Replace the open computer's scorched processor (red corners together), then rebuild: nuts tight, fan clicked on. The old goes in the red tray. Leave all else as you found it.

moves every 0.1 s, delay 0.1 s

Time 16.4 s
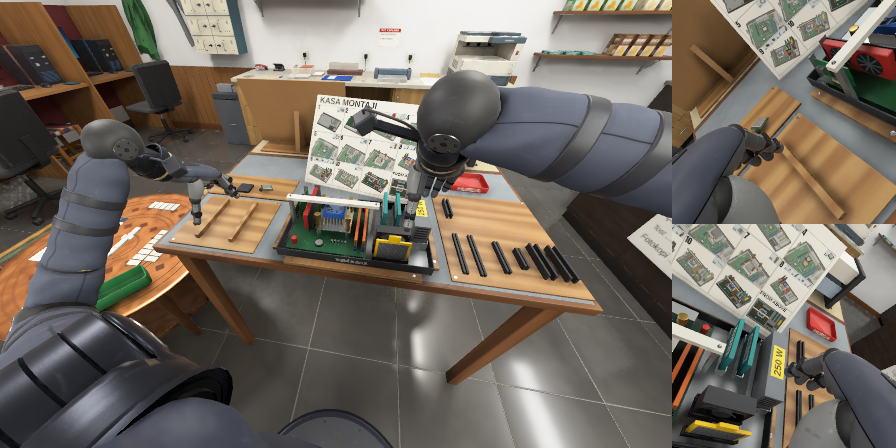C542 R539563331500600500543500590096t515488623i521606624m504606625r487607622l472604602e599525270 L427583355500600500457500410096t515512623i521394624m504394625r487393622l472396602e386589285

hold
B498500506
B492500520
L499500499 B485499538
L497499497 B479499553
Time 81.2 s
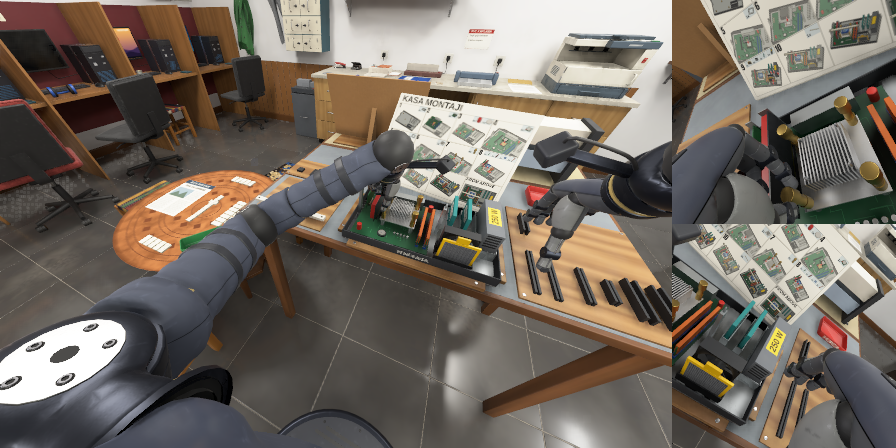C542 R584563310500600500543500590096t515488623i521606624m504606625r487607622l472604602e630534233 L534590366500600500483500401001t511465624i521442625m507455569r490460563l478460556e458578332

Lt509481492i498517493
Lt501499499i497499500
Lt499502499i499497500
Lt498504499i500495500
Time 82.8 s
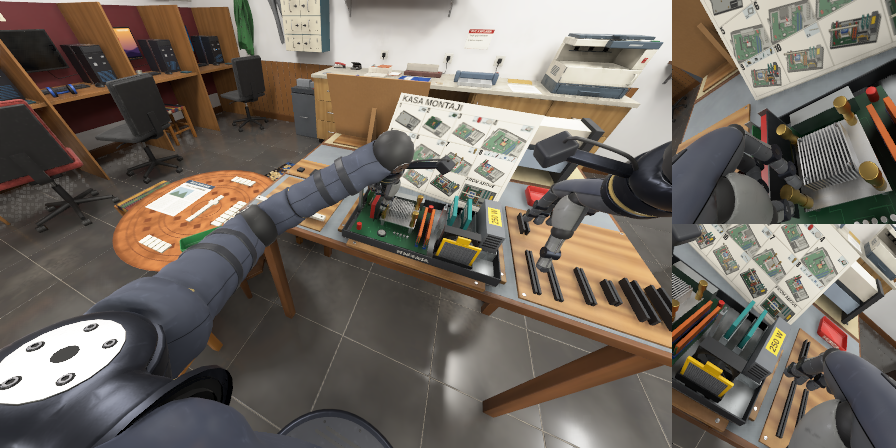C542 R584563310500600500543500590096t515488623i521606624m504606625r487607622l472604602e630534233 L534590366500600500483500401000t509462624i525443625m507455569r490460563l478460556e459578332

Lt511485494i495515493
Lt510483493
Li497516493
Lt508480492
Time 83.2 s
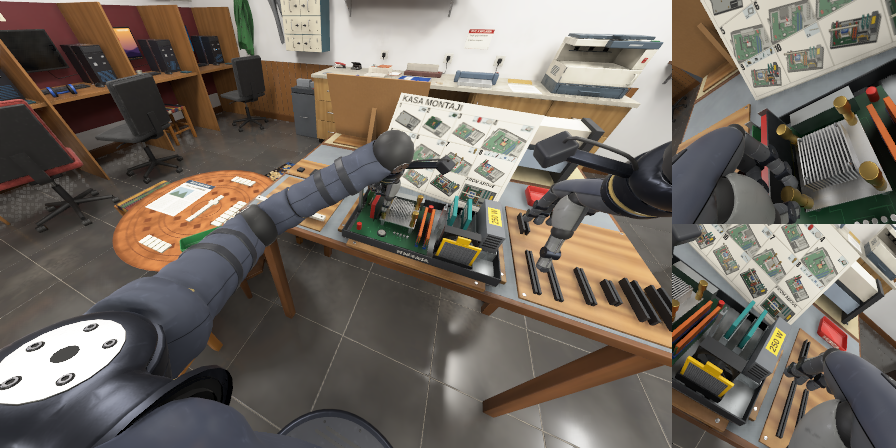C542 R584563310500600500543500590096t515488623i521606624m504606625r487607622l472604602e630534233 L534590366500600500483500401002t513465625i521442625m507455569r490460563l478460556e459578332

hold
Lt500501499i498498500
Lt499504499i498495500
Lt498504499
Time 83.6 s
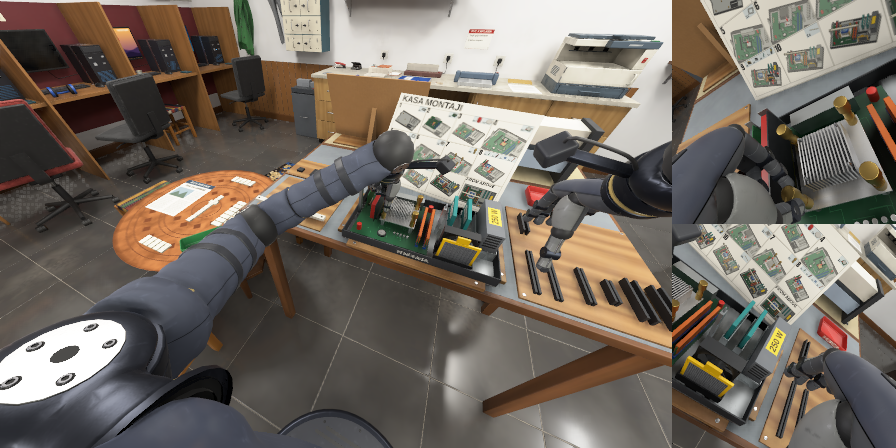C542 R584563310500600500543500590096t515488623i521606624m504606625r487607622l472604602e630534233 L534590366500600500483500401003t518466625i516440625m507455569r490460563l478460556e458578332

Lt495502500i504497500
Lt490499500i509501500
Lt487496500i512504500
Lt489494500i509506500
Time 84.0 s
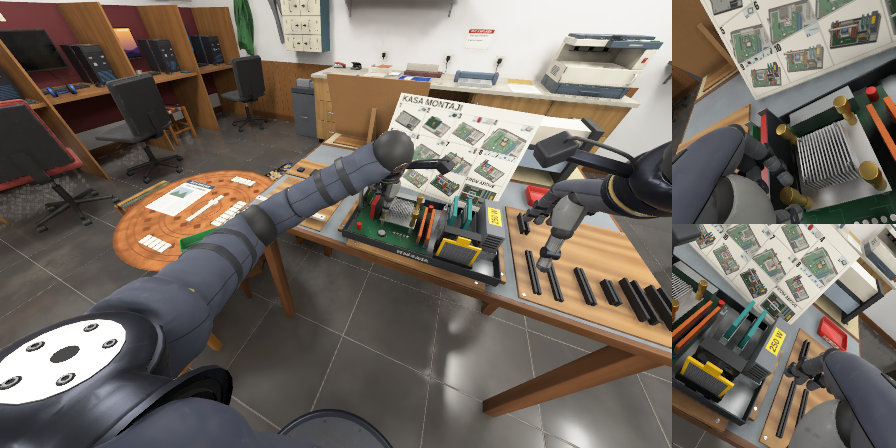C542 R584563310500600500543500590096t515488623i521606624m504606625r487607622l472604602e630534233 L534590366500600500483500401009t512469624i520436625m507455569r490460563l478460556e458578332

Lt498491500i503508499
Lt507487498i496513496
Lt513484497i493516494
Lt515490498i494512496
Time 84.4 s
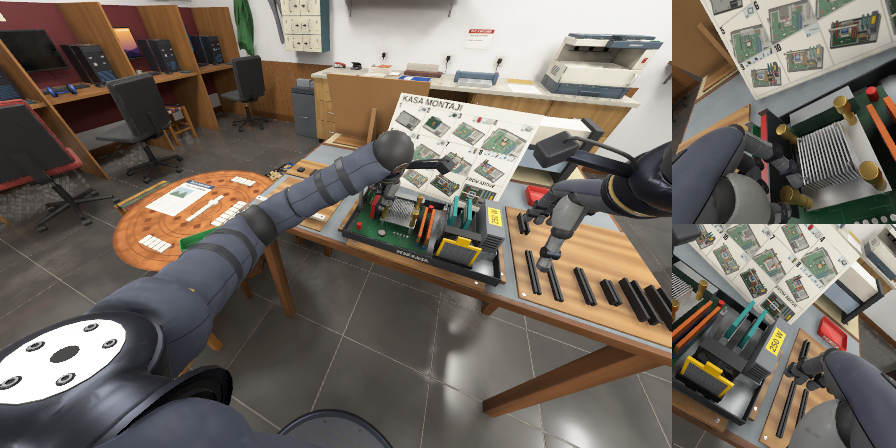C542 R584563310500600500543500590096t515488623i521606624m504606625r487607622l472604602e630534233 L534590366500600500483500401000t505461624i527445624m507455569r490460563l478460556e459578332

Li495511496
hold
Lt512489497
Lt511487496i497512495
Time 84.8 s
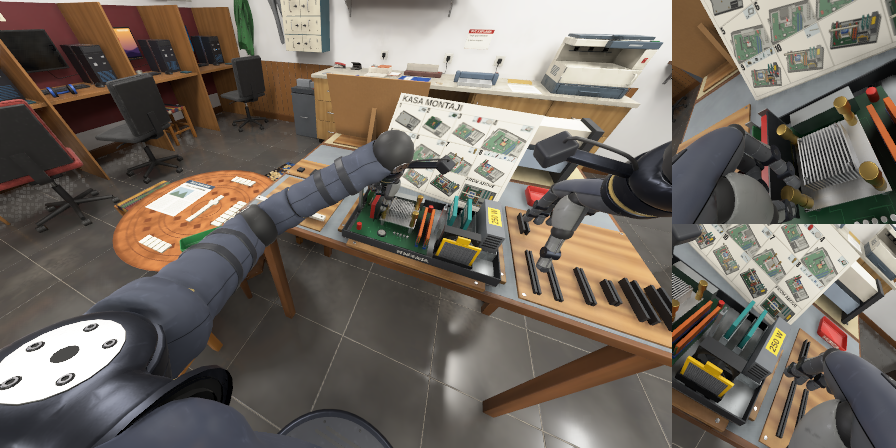C542 R584563310500600500543500590096t515488623i521606624m504606625r487607622l472604602e630534233 L534590366500600500483500401000t509463625i524443626m507455569r490460563l478460556e459578332

Li497513494
Lt510485495
Li497514494
hold
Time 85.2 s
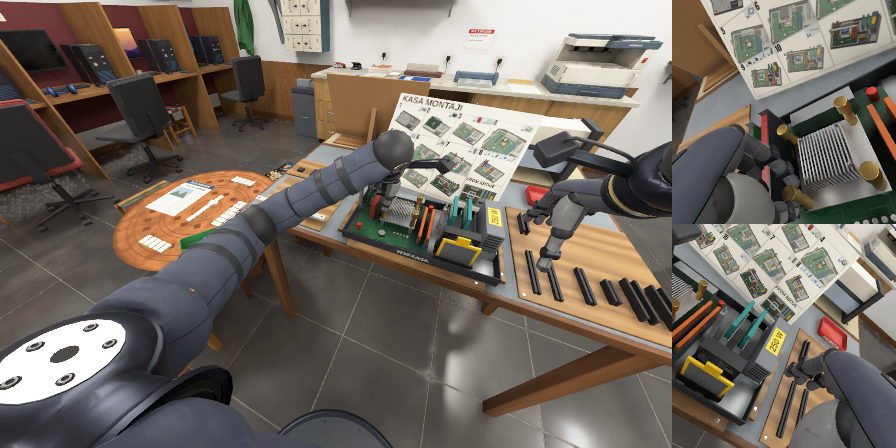C542 R584563310500600500543500590096t515488623i521606624m504606625r487607622l472604602e630534233 L534590366500600500483500401001t512464625i523442626m507455569r490460563l478460556e459578332

Lt504482494i497517493
Lt500490496i499509496
Lt495499498i503500498
Lt495503499i504497499
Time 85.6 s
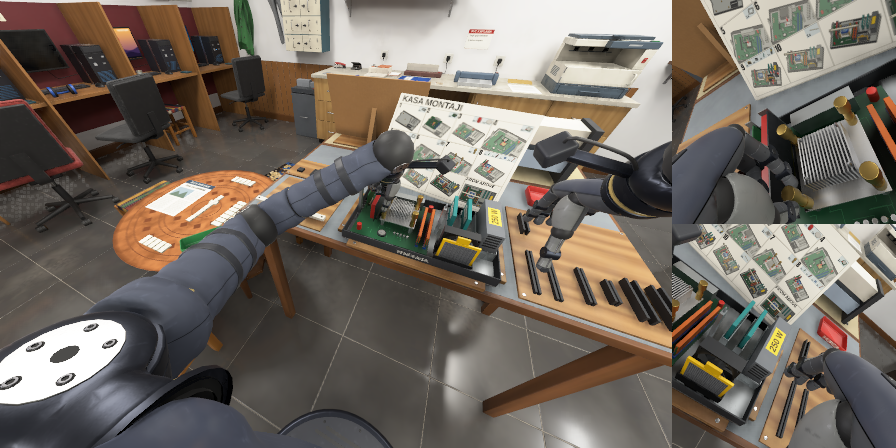C542 R584563310500600500543500590096t515488623i521606624m504606625r487607622l472604602e630534233 L534590366500600500483500401001t511465625i521442625m507455569r490460563l478460556e459578332

Lt498504500i501496500
Lt503504500i497496501
Lt506503500i493496501
Lt507502500i493498500
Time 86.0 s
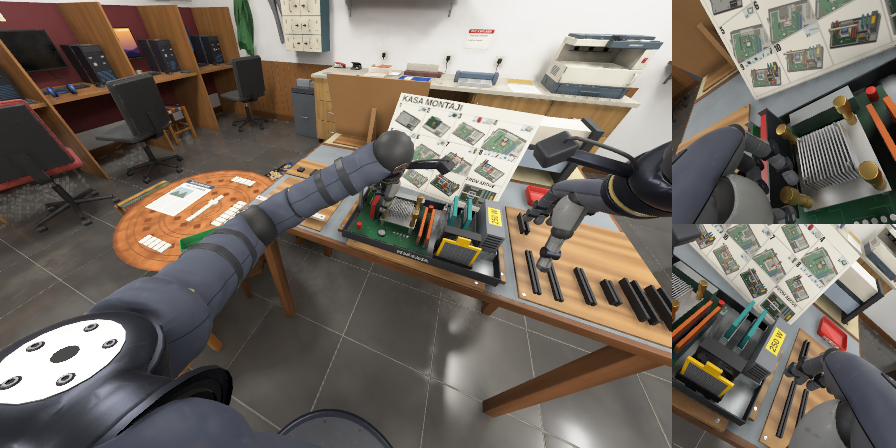C542 R584563310500600500543500590096t515488623i521606624m504606625r487607622l472604602e630534233 L534590366500600500483500401006t508468624i523438625m507455569r490460563l478460556e459578332

Lt499500500i500501500
Lt502501500i498500500m499501504r500500502l500500501
Li497500500l501502503
Lt504498500i496499500m500501504r500500503l501501504
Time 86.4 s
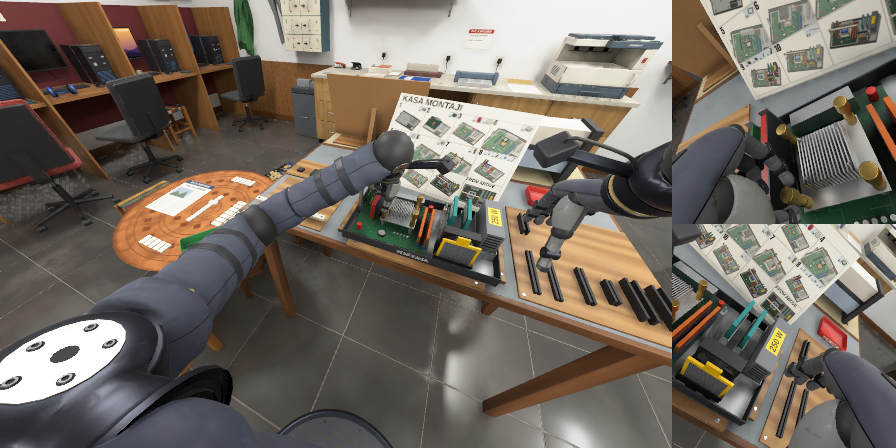C542 R584563310500600500543500590096t515488623i521606624m504606625r487607622l472604602e630534233 L534590366500600500483500401008t512469624i519437625m507455570r491460563l478460556e458578332

Lt501496500i498503500
Lt501496500m500500501
Lt500497500i500504500
Lt500501500i500501500
